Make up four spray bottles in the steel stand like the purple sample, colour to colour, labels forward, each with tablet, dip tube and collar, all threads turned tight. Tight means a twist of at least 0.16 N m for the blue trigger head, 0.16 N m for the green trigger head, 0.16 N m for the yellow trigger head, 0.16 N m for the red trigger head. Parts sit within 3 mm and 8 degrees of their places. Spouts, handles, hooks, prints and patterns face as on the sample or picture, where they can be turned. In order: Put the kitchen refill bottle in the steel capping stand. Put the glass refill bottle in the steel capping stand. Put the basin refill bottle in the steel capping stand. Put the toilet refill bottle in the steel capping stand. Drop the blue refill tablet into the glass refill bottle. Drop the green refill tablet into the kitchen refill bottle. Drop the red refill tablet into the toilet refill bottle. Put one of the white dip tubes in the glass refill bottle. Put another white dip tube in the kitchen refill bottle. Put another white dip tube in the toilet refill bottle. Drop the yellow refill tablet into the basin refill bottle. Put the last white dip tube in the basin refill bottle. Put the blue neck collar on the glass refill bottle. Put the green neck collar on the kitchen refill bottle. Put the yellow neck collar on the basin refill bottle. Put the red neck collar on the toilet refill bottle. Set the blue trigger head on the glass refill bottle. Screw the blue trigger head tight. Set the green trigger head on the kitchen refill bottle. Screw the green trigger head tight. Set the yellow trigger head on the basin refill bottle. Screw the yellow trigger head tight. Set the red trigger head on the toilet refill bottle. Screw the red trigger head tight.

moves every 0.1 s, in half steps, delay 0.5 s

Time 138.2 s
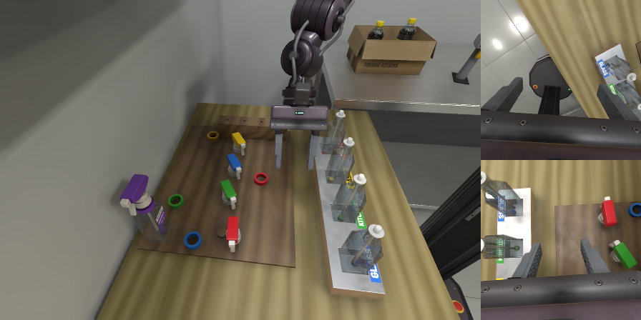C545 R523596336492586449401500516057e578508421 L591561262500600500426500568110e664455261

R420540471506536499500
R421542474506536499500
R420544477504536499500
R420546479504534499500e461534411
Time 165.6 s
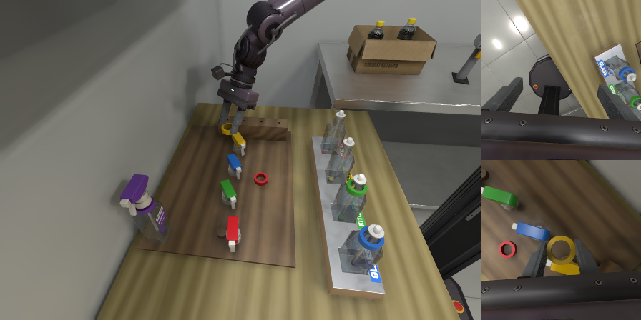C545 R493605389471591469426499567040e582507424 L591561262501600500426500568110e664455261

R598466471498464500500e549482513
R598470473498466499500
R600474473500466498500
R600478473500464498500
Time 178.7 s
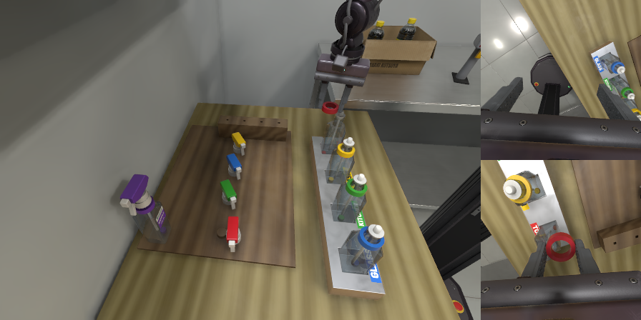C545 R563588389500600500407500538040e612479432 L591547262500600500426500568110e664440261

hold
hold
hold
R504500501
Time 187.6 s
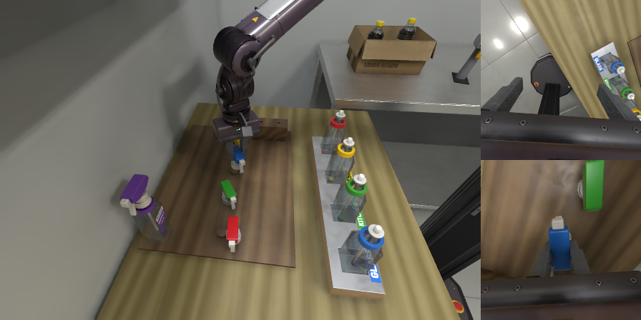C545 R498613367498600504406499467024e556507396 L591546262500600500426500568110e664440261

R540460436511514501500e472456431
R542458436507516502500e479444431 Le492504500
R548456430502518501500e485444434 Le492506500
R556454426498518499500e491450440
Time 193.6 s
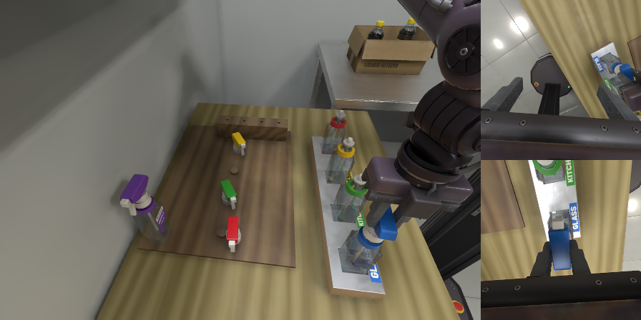C545 R558592302500600500598500480024e547500371 L591547262500600500426500568110e664440261

hold
hold
hold
hold
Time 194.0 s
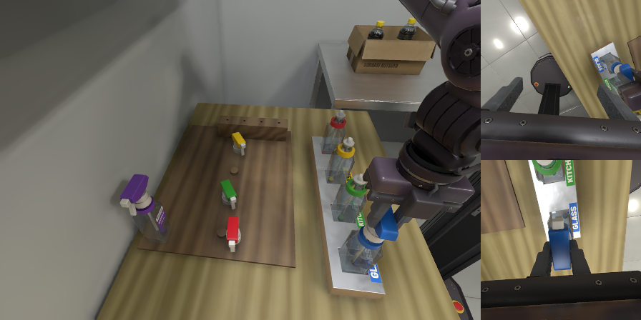C545 R558592302500600500598501480024e547500370 L591547262500600500426500568110e664440261

hold
hold
hold
R502500500
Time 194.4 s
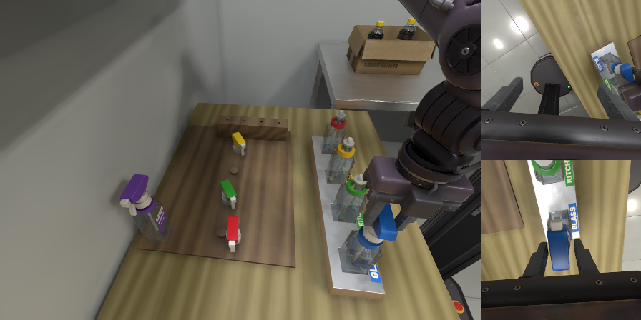C545 R558592302501600500598499480038e547500371 L591547262500600500426500568110e664440261

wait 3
R504468501500484500500e501470496 Le494504500
R504442501500462500500e502444493
R504458499500434500500e502454493
R504486501500408500500e502478491
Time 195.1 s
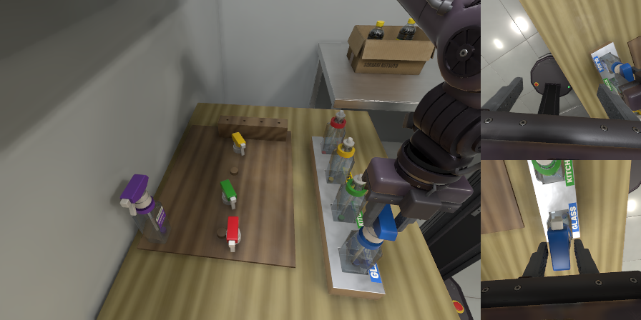C545 R558592302501600500598499480038e547500371 L591547262500600500426500568110e664440261

R502498501500396500500e500490494
R500498502500396500500
R502498501500396502500
R504498499500394502500
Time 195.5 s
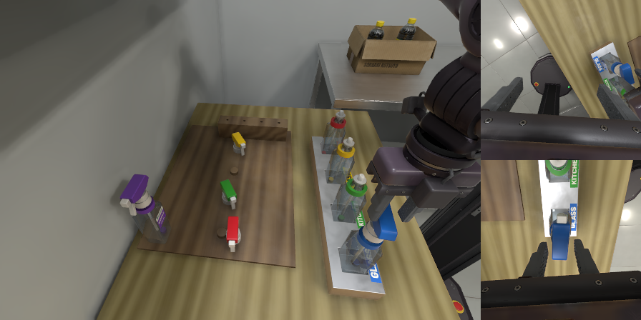C545 R558584302501600500600499509038e547492371 L591547262500600500426500568110e664440261

R504498499500394500500e500490492
R504498501500396500500
R504498501500396500500e501488496
R502500501500394500500
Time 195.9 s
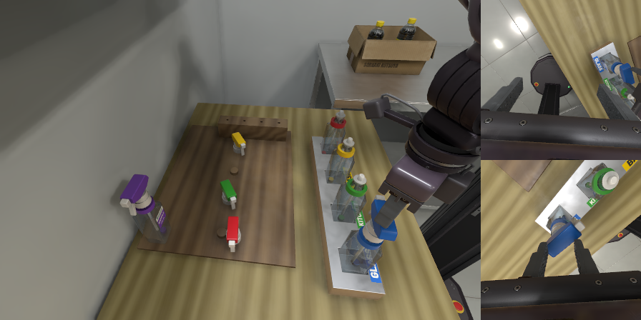C545 R558584302500600500563500578038e547490370 L590547262500600500426500568110e664440261

R502498500500394500500
R502498500500394500500
R504498499500394500500
R504502501500400500500
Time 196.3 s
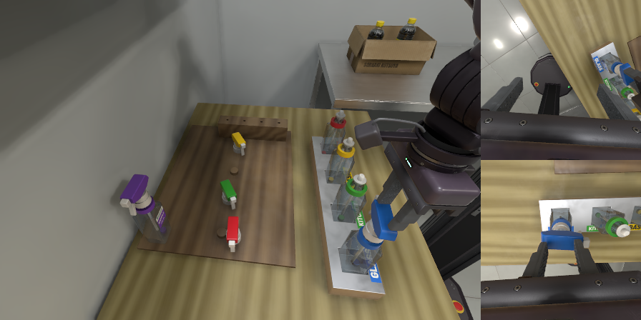C545 R558584302500600501487499599038e547488369 L591547262500600500426500568110e664440261

R502522501500424500500
R502538500500452500500
R504528501500476500500
hold
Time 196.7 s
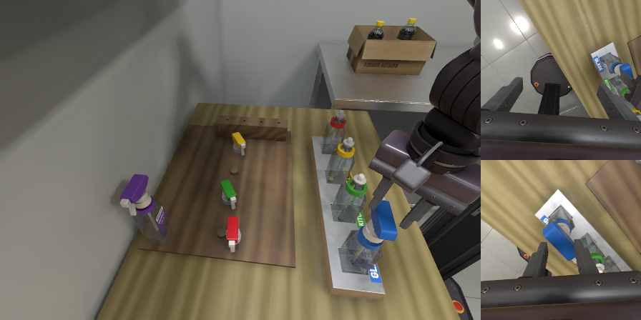C545 R558584302500600500413499550038e548487369 L590547262500600500426500568110e664440261

hold
hold
hold
R502498500500500500462
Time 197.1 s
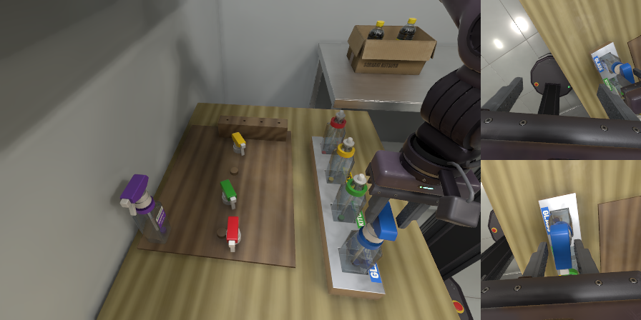C545 R558590302500600501402500520038e547488367 L590547262500600500426500568110e664440261

hold
hold
hold
hold
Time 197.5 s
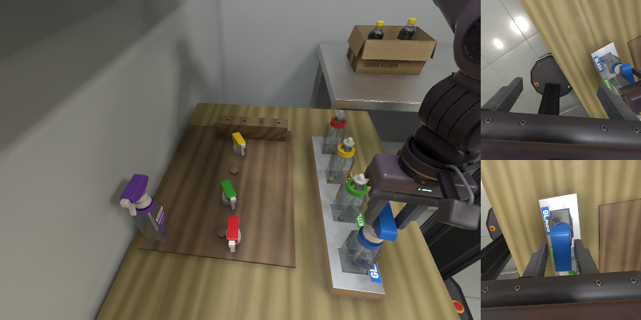C545 R558590302500600500402500520038e547488367 L591547262500600500426500568110e664440261

hold
hold
hold
R504500501500518500500
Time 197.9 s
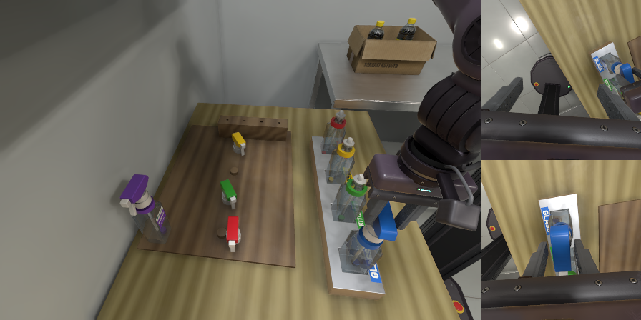C545 R558590302500600500402500520028e547488367 L590547262500600500426500568110e664440261

R504502501500538500500e499500496
R504502501500564500500
R504502501500590500500
R502502501500602500500
R502502501500604500500e499508496
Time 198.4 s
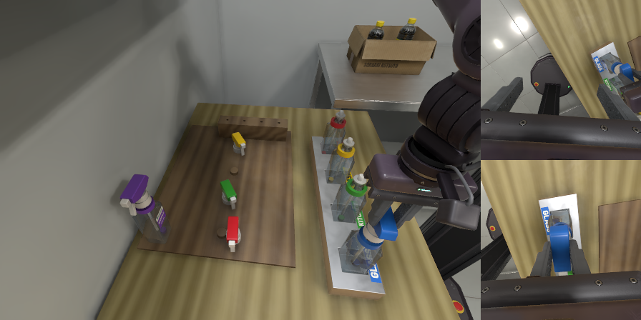C545 R558590302500600500402500522024e547489367 L591547262500600500426500568110e664440261

R504500501500604500500
R504500501500604500500
R504500501500602500500
R504500501500602500500e500508498
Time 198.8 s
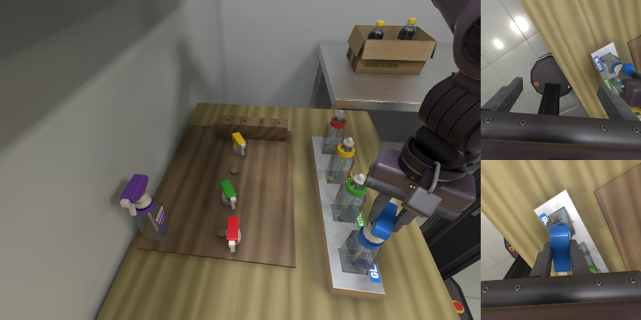C545 R558590302500600500429500570024e547491368 L591547262500600500426500568110e664440261

R504500501500602500500
R504500501500602500500
R504500499500602500500
R504500499501602498500e499504494
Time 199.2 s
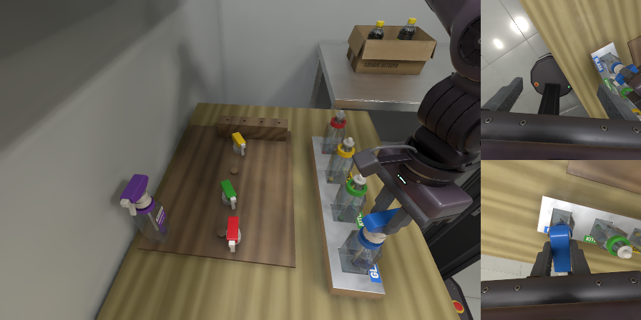C545 R558590302500600500500500600024e547493369 L591547262500600500426500568110e664440261

R504500501500604498500
R504500501500600500500
R504500501500582500500
R504498501500560498500
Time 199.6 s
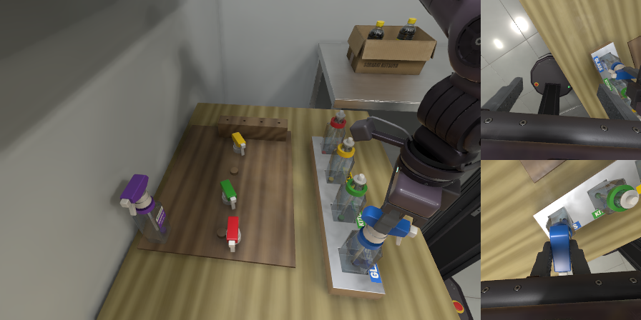C545 R558590302500600500571500570024e547495369 L591547262500600500426500568110e664440261

R504498501500532498500
hold
hold
hold
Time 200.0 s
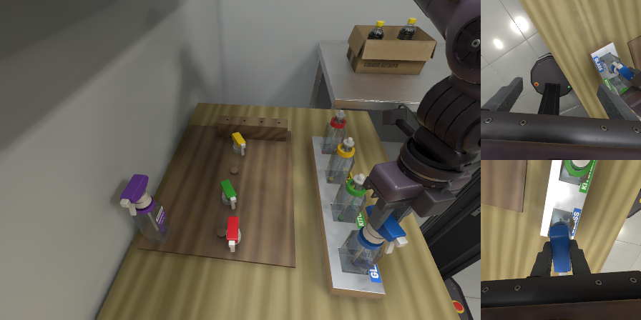C545 R558590302500600500600500502024e547497370 L591547262500600500426500568110e664440261

hold
hold
R506498500
hold
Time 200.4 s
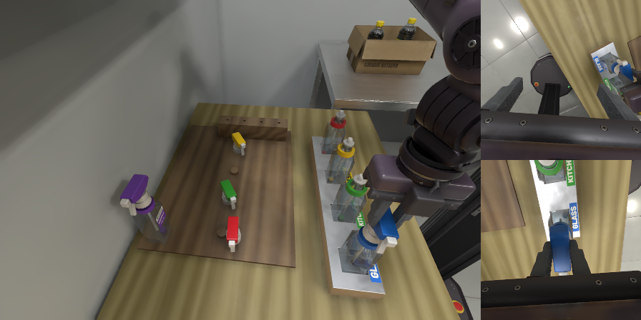C545 R558590302500600500598500481024e547497370 L591547262500600500426500568110e664440261

hold
hold
R504498501501502498514
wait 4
R504498499500500500500
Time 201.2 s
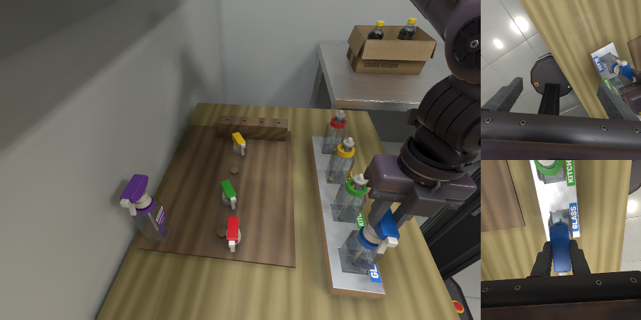C545 R558590302500600500598500481024e547497370 L590547262500600500426500568110e664440261

hold
hold
hold
R502498501
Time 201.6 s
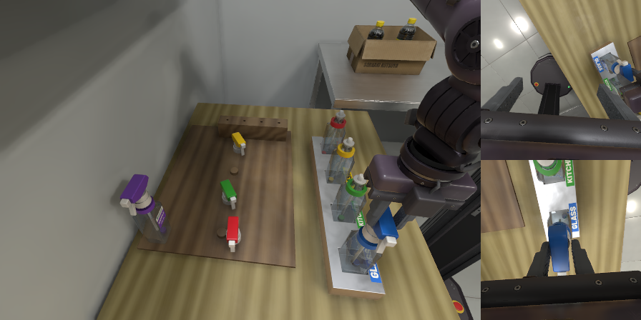C545 R558590302500600500598500481038e547497370 L591547262500600500426500568110e664440261

R502494501500496500500
R502476501500484500500e501482498
R504460499500466500500e501462498
R504468499500434500500e501466498
R504488501500408500500e500486494
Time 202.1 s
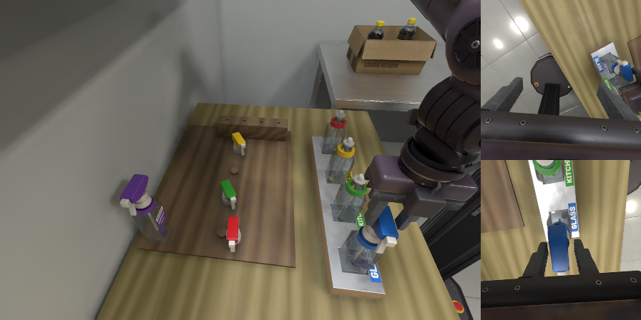C545 R558590302500600500598500481038e547497370 L591547262500600500426500568110e664440261

R502498501500398500500e500492494
R502498500500394500500
R502498500500394500500
R504498501498394500500
